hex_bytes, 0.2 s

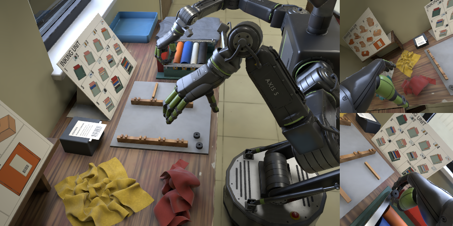R -51 738 1159, -1 100 0, -99 -1 -15, 17, tips 15 31 123, 24 62 125, 6 63 125, -10 40 61, -21 40 55. L 31 500 553, -1 100 0, 99 1 10, 96, tips 15 12 123, 21 -106 124, 4 -106 125, -13 -107 122, -28 -104 102. Base. Camera 829, -3 67 74, 100 5 0

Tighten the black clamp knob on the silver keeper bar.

7F880C7FA8067EFCDBFA68008008008008008008008008008018067ED8008017F4800800800800800800000800800800800800800800800800800800800800800800800800800
